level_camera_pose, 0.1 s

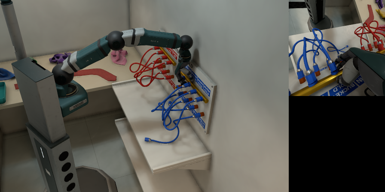R 233 929 1378, 48 78 -40, -58 62 53, 20, tips -8 29 119, 22 67 127, 2 60 128. Base. Camera 2046, 0 59 81, 100 0 0
R558732595548578460442562553020t500500500i500500500m500500500 B500500500

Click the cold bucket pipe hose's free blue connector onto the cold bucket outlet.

R559732593548578460443562553006t501500501i501498499m501497499
